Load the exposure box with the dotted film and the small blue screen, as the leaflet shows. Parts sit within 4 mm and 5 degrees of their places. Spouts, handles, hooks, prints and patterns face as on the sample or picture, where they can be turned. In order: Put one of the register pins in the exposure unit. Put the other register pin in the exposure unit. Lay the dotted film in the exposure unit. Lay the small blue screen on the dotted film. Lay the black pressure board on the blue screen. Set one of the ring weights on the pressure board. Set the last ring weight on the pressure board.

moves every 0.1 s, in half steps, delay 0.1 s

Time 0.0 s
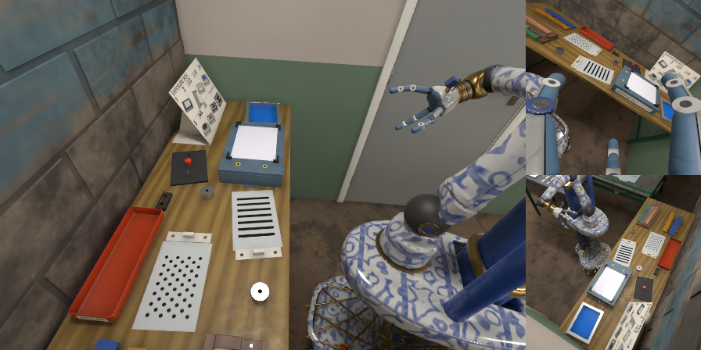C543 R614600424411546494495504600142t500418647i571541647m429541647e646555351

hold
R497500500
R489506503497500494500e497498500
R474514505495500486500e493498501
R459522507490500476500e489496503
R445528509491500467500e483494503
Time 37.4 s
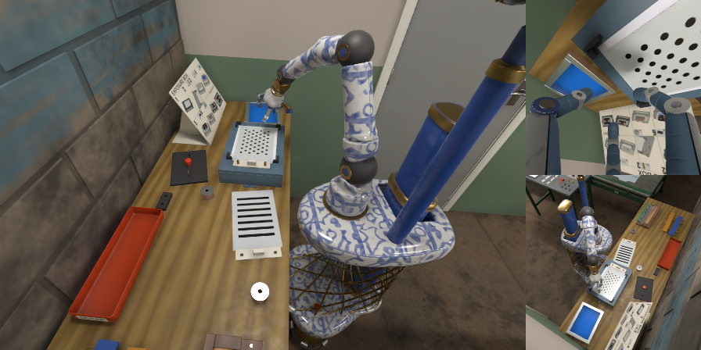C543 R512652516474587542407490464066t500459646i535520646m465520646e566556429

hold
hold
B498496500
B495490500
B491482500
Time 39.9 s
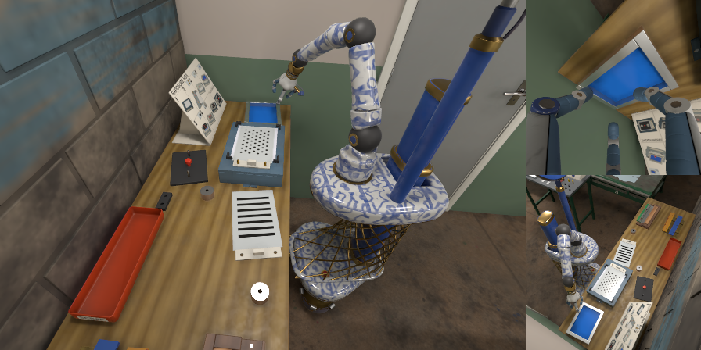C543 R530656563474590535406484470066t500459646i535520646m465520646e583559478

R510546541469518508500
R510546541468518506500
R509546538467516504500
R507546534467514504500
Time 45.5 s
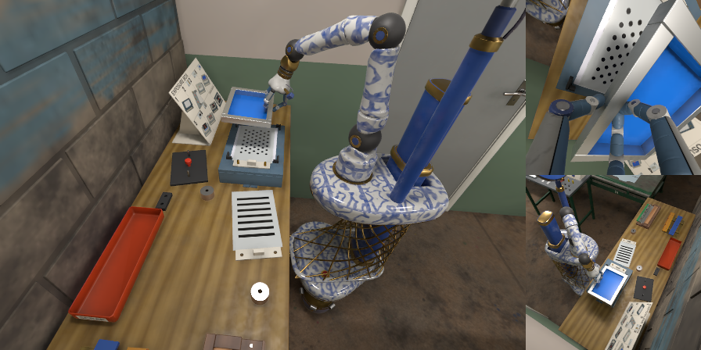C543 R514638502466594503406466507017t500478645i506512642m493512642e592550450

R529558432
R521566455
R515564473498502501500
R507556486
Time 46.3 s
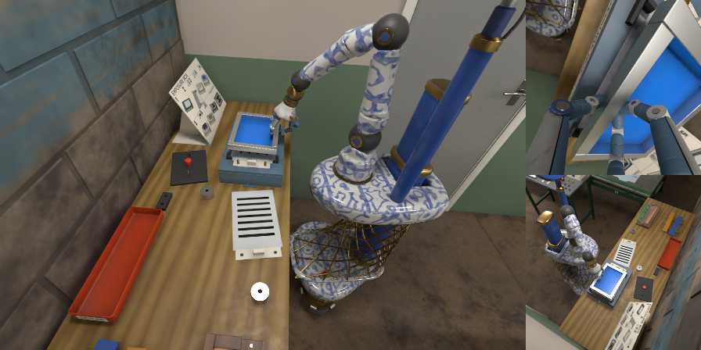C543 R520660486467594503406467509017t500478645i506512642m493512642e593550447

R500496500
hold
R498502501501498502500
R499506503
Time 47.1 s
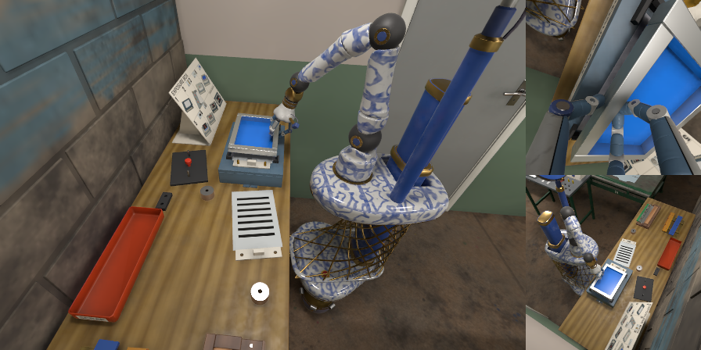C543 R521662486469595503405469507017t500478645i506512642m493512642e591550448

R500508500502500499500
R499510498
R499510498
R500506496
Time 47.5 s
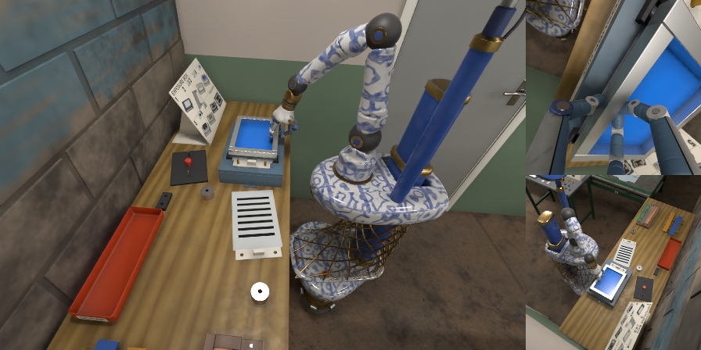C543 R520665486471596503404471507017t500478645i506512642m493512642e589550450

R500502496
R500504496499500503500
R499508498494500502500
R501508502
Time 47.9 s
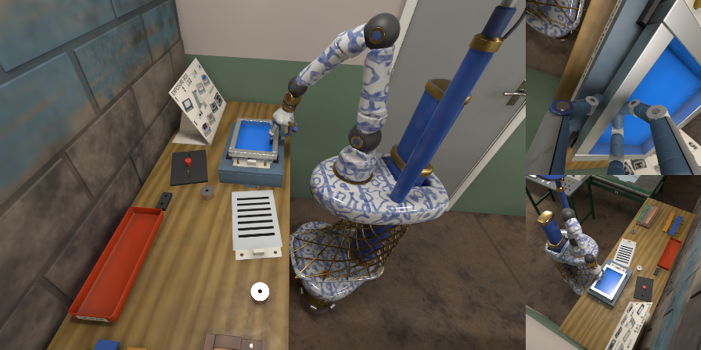C543 R520667485471596503404471507017t500478645i506512642m493512642e589550451

R501508502496500501500
R501506502497500503500
hold
R500500500
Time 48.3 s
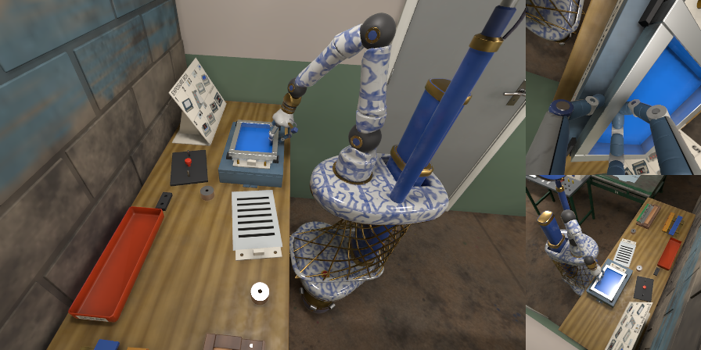C543 R521669486471596500405471508017t500478645i506512642m493512642e587551454

hold
hold
R500500500500500500500t500523488i484486485m517486486
Rt500513494i494492494m507492494
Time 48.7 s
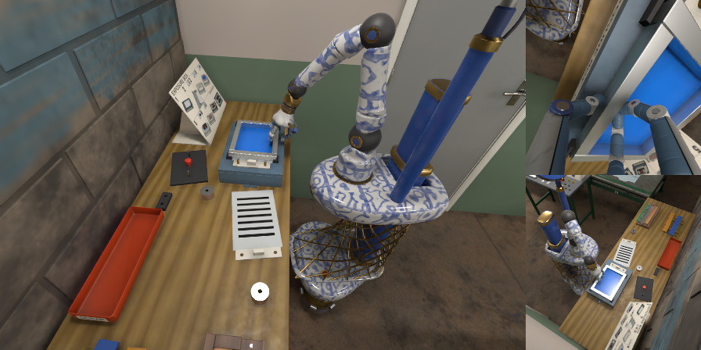C543 R521669486471596500405471508017t500478645i506512642m493512642e587551454

Rt500495500i512503502m488503502
Rt500483501i525510504m476510504
R500498500t500481501i528511504m473511504
R500494500t500484501i524506503m477506503
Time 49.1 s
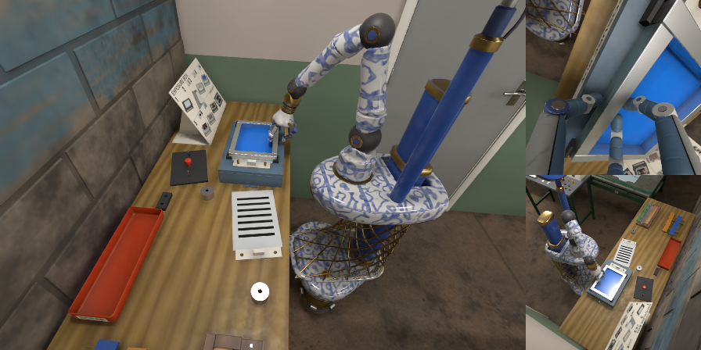C543 R520669486471596500405471508039t500470645i520517645m480517645e587551454

R502478499t500489501i511501501m489501501
R499460498t500493501i503498500m497498500
R479450491501510502500t500500501
R459454484502522506500t500502500m501499500
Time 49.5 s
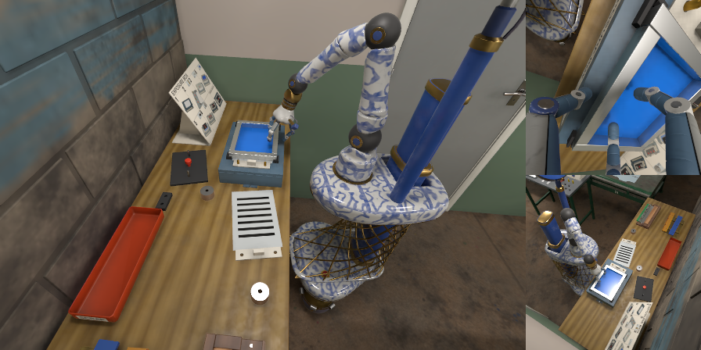C543 R520663485471596500405471508067t500457646i535521647m465521646e589550451

R446466478503528512500t500503500
R444478477502532516500
R442484478500534517500
R442486478496534517500
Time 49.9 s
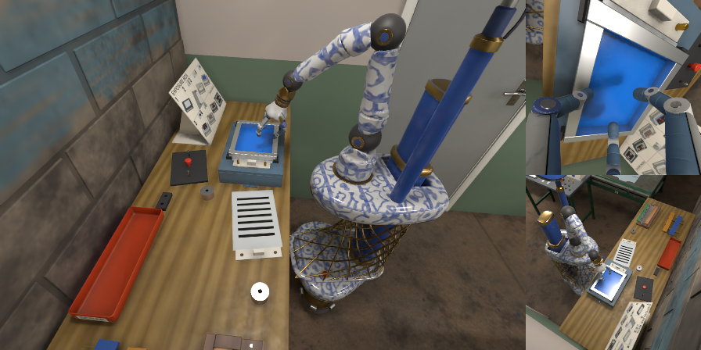C543 R509656481464593509411463528064t500460647i535520646m465520646e591550447

R444490477493532516500
R444492479491532514500
R445492481488532513500
R447494480484532513500
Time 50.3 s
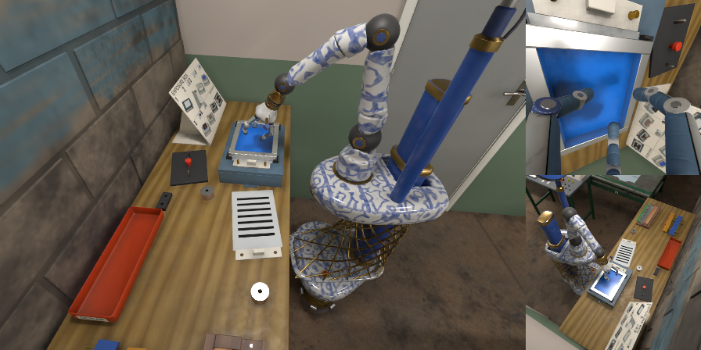C543 R496654477457589513425456550064t500460647i535520646m465520646e587550448

R447496480483532511500
R448496482482532509500
R448498482480532508500
R448498484480532508500
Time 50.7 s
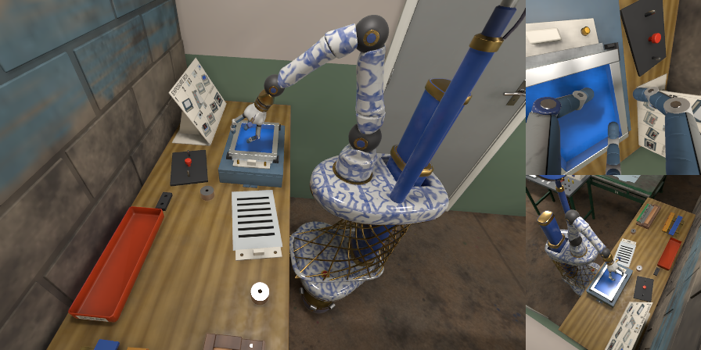C543 R485653473454588513442459571064t500460647i535520646m465520646e581552450

R448500484480532508500e465512514
R448502484481530506500
R448502484481530506500
R449504481481530506500
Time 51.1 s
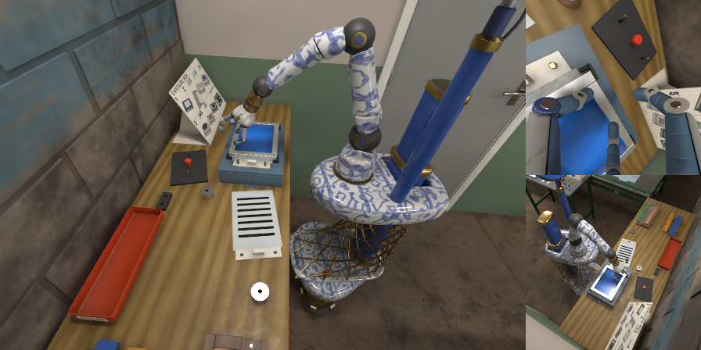C543 R474653469453587510462469587064t500460647i535520646m465520646e573554453

R450504483479532506500
R449506486479532506500
R447508485481530506500
R447510485481530506500
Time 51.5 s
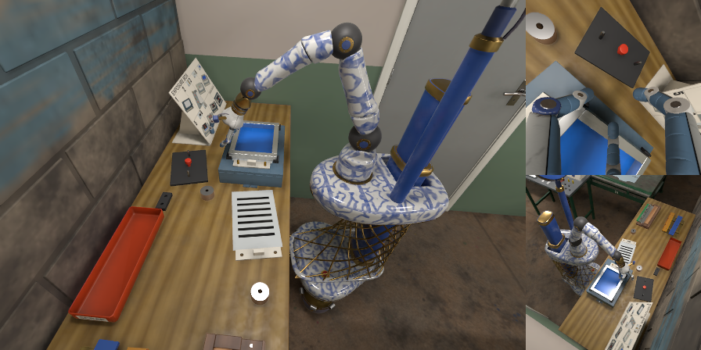C543 R463655466451587508484482597064t500460647i535520646m465520646e565558453

R447512487480532504500
R447516487479532502500
R445520487481530501500
R444522488481530501500
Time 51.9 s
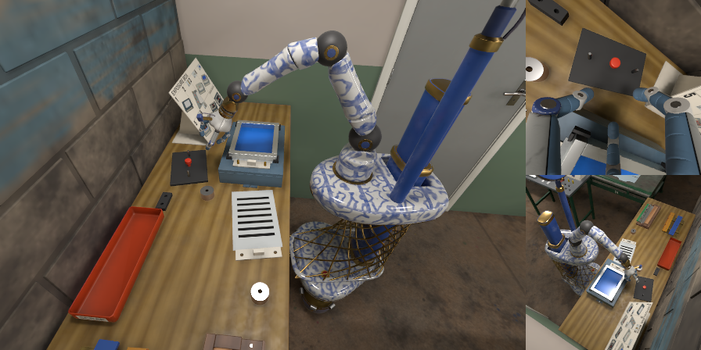C543 R453657463452587507504495600064t500460647i535520646m465520646e555563452

R444528488481532501500
R444534490481532501500
R447540491484532502500
R453544495486530501500
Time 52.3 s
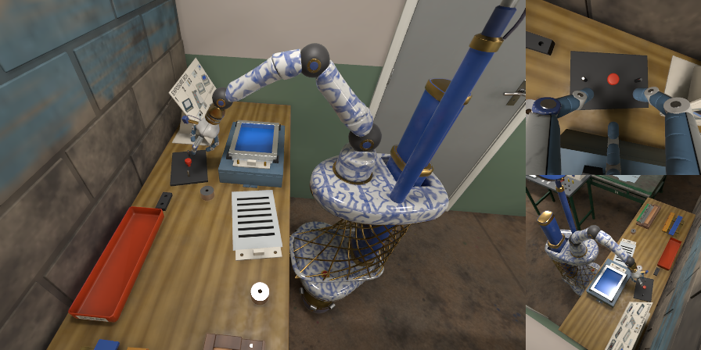C543 R440664460453588505530510595064t500460647i535520646m465520646e543571450

R462542498490524502500
R473536502492518501500
R486520501
R496506501
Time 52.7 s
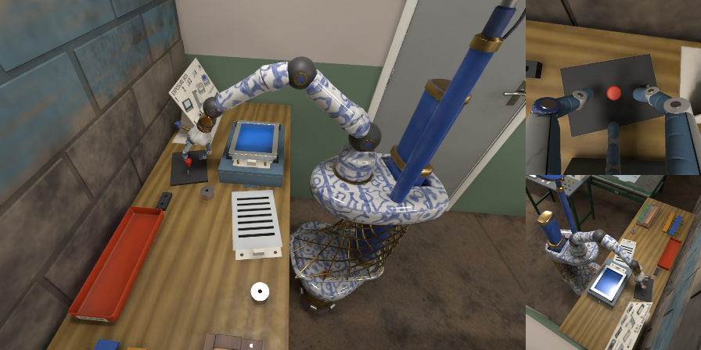C543 R433672460454589506544517588064t500460647i535520646m465520646e535580448

hold
hold
R494516500500502500500t500503500i498499500m502499500
R488530503t500508500i493496500m507496500
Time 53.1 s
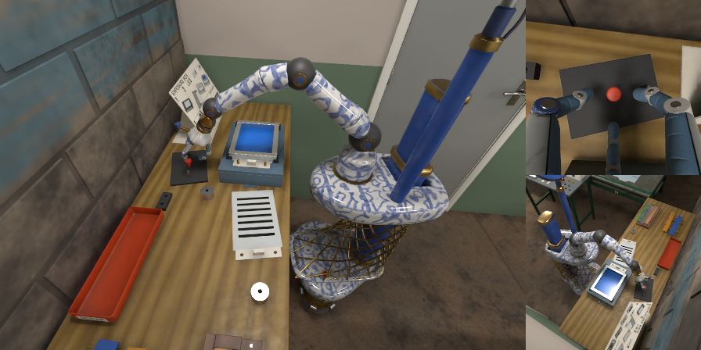C543 R432673460454588506545518588064t500460647i535520646m465520646e534581448

R482538503t500512500i490494500m510494500
R482536503t500512500i490494500m510494500
R486530503t500512500i490494500m510494500
R490522502t500512500i490494500m510494500
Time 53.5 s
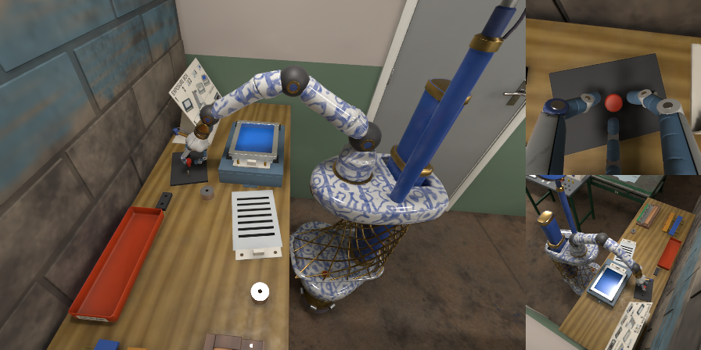C543 R429681461454589507546517587041t500472647i525515647m475514646e530586448

Rt500510500i490494500m510494500
R498504501t500505500i496497500m504498500
R500500500t500501500i499499500
Rt500510495i489494494m512493494
Rt500518491i478488487m522487487
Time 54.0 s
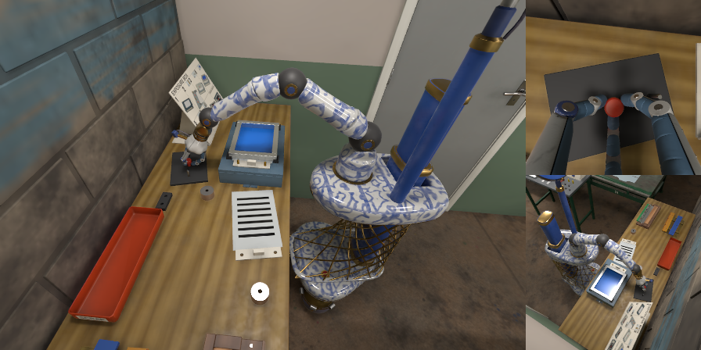C543 R428683461454588506546517587025t500481647i518511647m482511647e528589448

Rt500523487i472484481m527484481
Ri473484481m528484480
hold
hold
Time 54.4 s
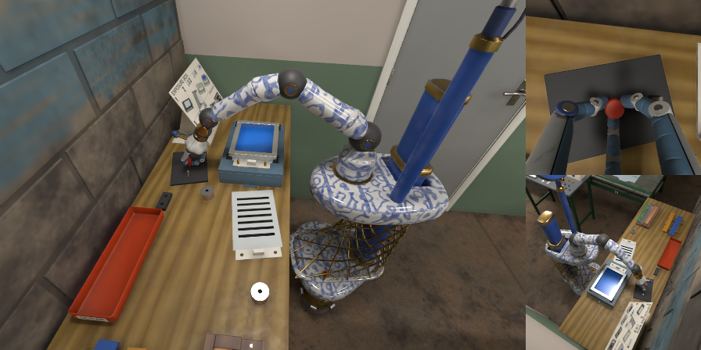C543 R428683461454588506546517587020t500483646i516510646m484510646e528589448

hold
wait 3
R497480499
R496458500e511484506
R497434499500502500500
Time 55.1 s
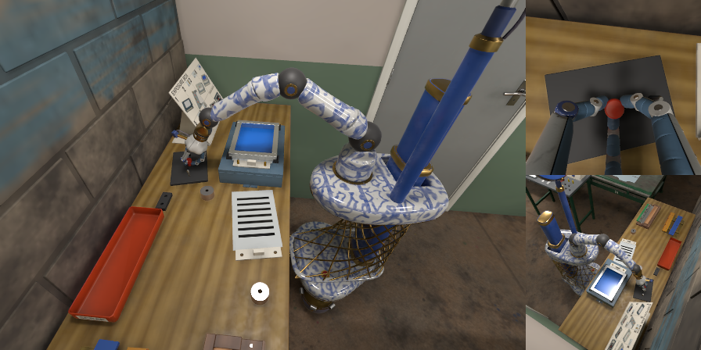C543 R427682461454588506546518587020t500483646i516510646m484509646e528589448

R503418501500504500500
R522414506500506500500
R545418516500508500500
R565432523500508500500
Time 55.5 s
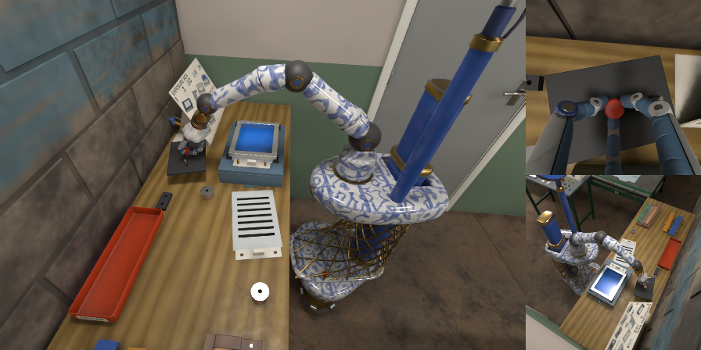C543 R429666461454588508548518586020t500483646i516510646m484510646e533581448

R576442528500508500500
R585454530500510500500
R589462533499512498500
R591470533501512497500
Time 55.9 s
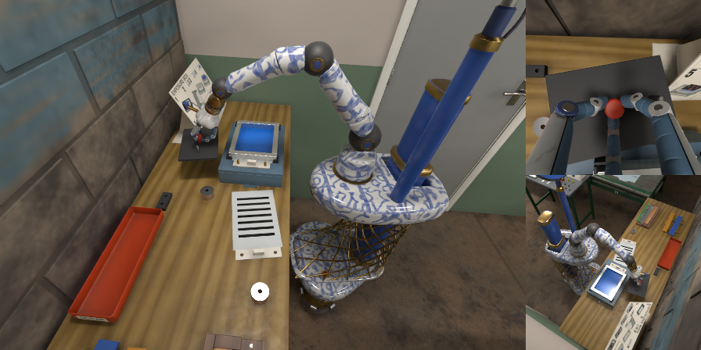C543 R441655466453588510552518583020t500483646i516510646m484510646e547567448

R592474532501510497500
R595478533499510498500
R596484535499510498500
R594488536501510497500
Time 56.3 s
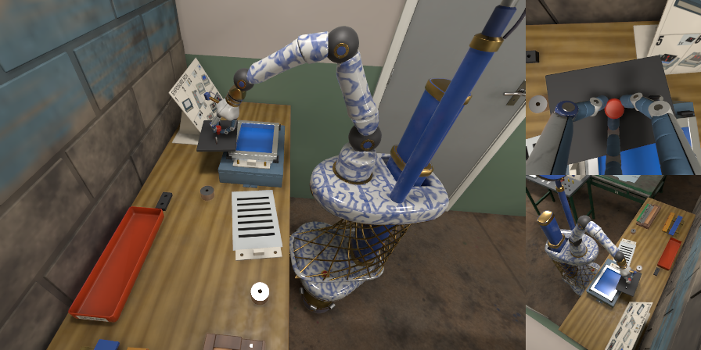C543 R463648474455588514559518578020t500483646i516510646m484510646e563558447

R596492535501510497500
R595496533499510498500
R593502534499510498500
R583510529499508498500
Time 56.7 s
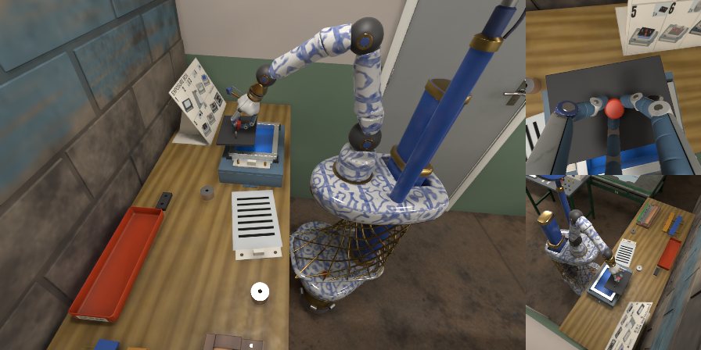C543 R483646481456588517565518574020t500483646i516510646m484510646e578552447

R571516526501506497500
R551524519
R533526513
R516518507
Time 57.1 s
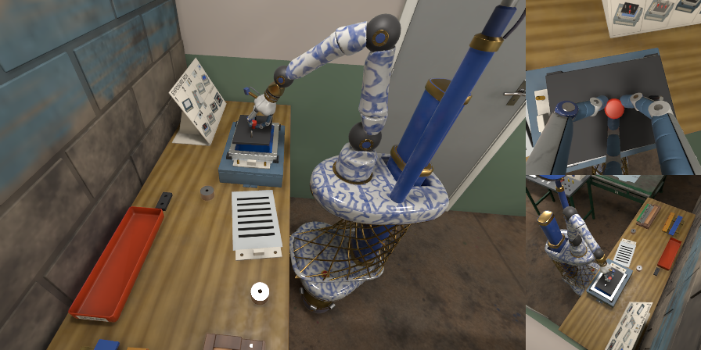C543 R498650486457588519568518571020t500483646i516510646m484510646e587550447

hold
hold
R500498500
R500500500
R499504498499500503500
